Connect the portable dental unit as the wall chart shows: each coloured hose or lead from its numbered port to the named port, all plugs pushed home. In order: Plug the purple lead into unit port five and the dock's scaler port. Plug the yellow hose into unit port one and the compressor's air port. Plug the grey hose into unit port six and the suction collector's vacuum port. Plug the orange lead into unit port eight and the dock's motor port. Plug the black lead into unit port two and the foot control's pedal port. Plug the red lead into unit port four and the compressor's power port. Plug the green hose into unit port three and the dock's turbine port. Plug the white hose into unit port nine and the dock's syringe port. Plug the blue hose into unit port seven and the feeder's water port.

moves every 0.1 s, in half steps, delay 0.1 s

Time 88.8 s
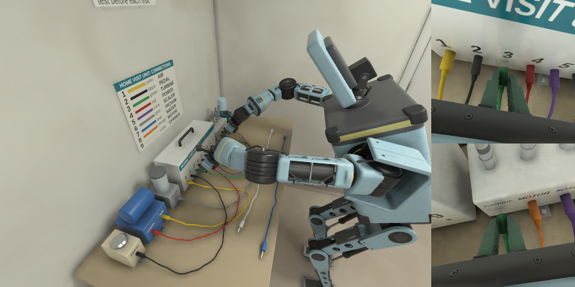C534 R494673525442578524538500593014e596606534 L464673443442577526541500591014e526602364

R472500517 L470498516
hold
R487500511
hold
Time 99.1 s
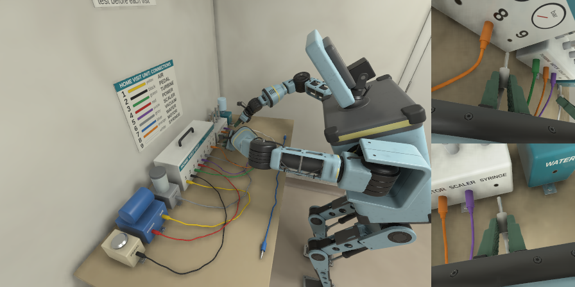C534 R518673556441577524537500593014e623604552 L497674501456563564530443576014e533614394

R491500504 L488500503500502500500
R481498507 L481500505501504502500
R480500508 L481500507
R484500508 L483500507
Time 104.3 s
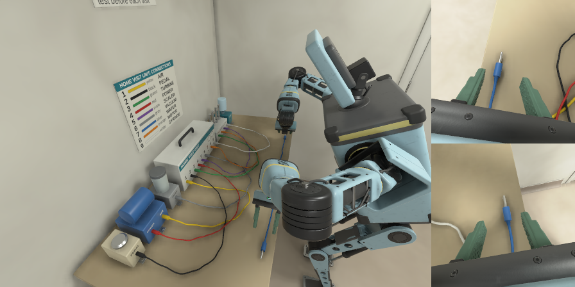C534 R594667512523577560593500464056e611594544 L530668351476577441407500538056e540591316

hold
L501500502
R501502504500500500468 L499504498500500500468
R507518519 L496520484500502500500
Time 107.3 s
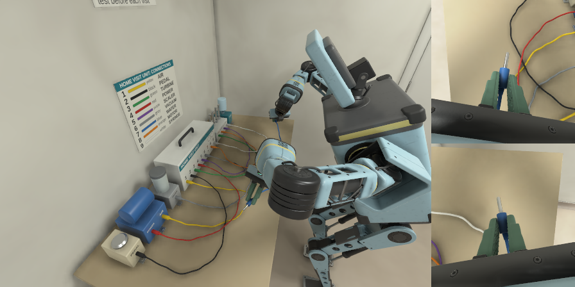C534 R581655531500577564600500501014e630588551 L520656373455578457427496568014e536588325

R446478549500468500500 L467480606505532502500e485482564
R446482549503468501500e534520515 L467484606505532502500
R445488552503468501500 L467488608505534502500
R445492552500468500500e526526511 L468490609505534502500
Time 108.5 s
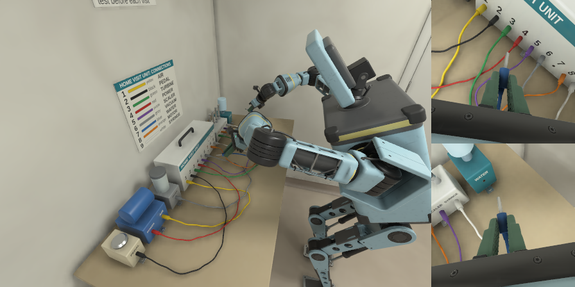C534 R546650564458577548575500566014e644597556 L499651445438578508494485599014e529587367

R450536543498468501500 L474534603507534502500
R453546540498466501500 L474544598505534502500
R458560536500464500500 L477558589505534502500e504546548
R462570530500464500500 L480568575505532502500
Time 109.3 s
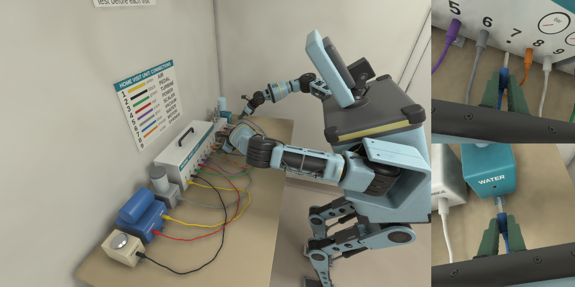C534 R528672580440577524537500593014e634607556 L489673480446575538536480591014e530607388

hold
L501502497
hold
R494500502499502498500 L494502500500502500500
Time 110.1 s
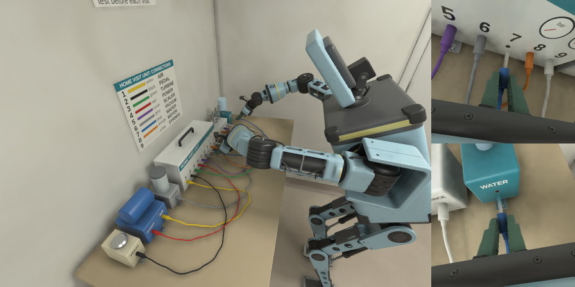C534 R525673580441577525538500592014e630607555 L486674481447575539538480590014e531609388

R483500507 L483498507
R481500507 L481500507
R478500509 L480502508
R475498512 L478502511
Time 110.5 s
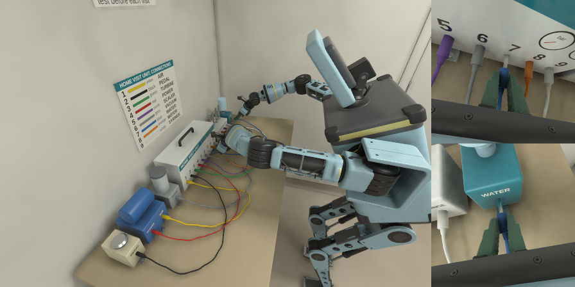C534 R520673582441577525538500592014e626608554 L482674483447575539538480590014e531610390

R475498512 L477500511
R470500516 L471502514
R468500517 L469502514
R468500517 L467502515
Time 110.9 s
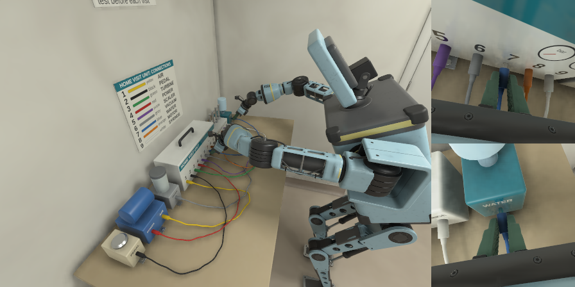C534 R517673583442578524538500593015e621610551 L479674484447576538537480591014e533612394

L469502514
hold
hold
hold
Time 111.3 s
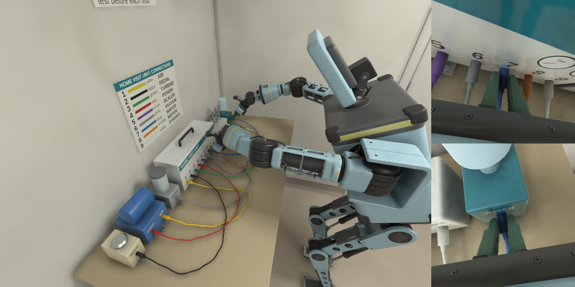C534 R515673584442578524538500592015e618611550 L476674485447576539538480591014e534614396

R493498505501500502500 L491502506501500502500
R500498500500500500514 L498500501500500500514
hold
L500502500
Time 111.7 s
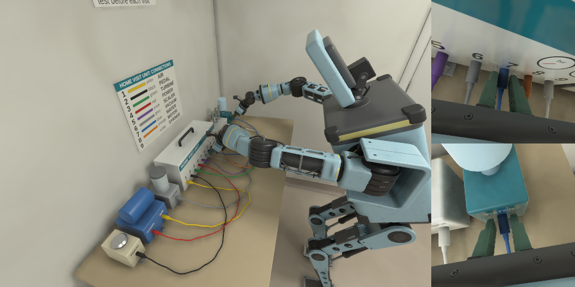C534 R514673584442578523538500593024e619610551 L476674485447576538537480591018e533613395

hold
R504496499 L504496499
R513478495 L510476492
R526456490e536466514 L520456479e487454467
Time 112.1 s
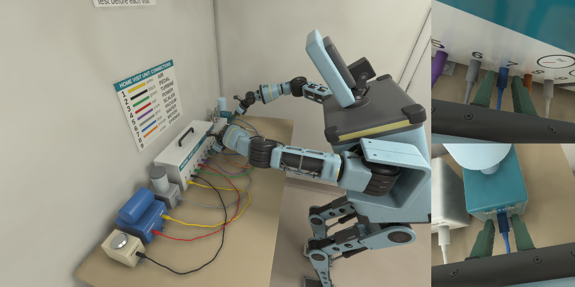C534 R515673584442578524538500593029e619610551 L477674485447576539538480590028e533613395

R539440485 L528440463
R546434482 L534436450
R546436482 L530434441
R544440480500500500527 L526438434499500498528
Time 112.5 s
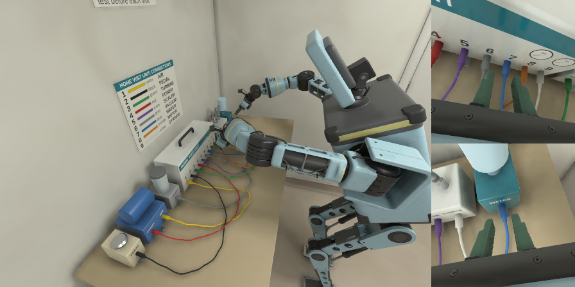C534 R524659580442578524538500592029e630603554 L484660476447575539538480590028e530602384

R542444481 L520444430
R541448484497500499500e545480506 L516450425e498456425
R537450485 L511452420
R533454487 L509454419
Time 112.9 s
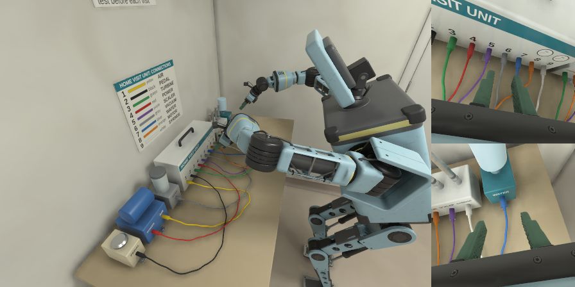C534 R532648577442578524538500592056e642599556 L488649463447576539538480590028e528592367

R530458488 L504458419
R528464489 L499462421
R522470491 L496470431
R515476494 L498478447
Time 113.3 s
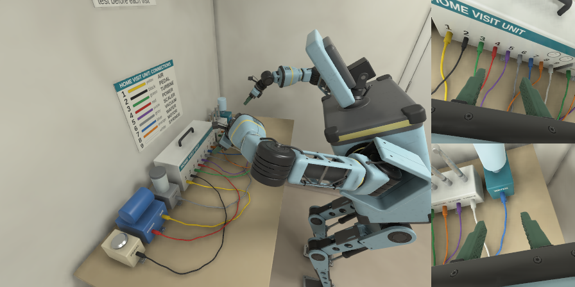C534 R540638574442578523538501592056e649597557 L489639443447576539538480590056e529587349

R507488497500500500500 L497488471
R502498499 L499496492
hold
hold
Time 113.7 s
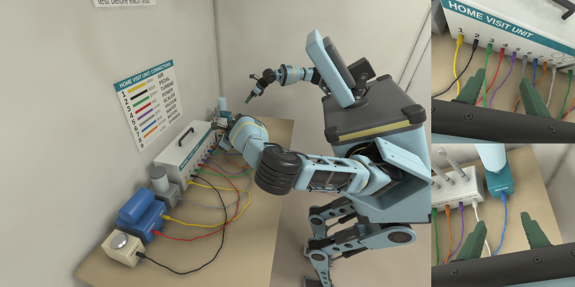C534 R542635573442578523538501592056e651597557 L489636437448576539538480590056e531586341

hold
hold
hold
hold
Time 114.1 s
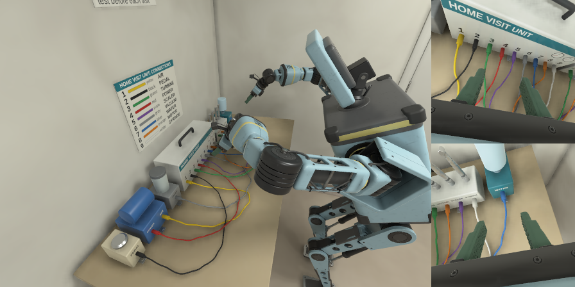C534 R542635573442578523538501592056e651597557 L489636437448576539538480590056e531586341

hold
hold
hold
hold
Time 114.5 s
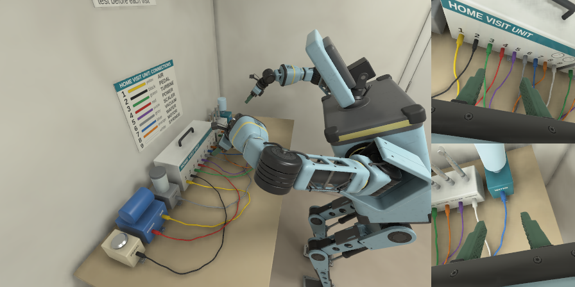C534 R542635573442578523538501592056e651597557 L489636438448576539538480590056e531586341

done
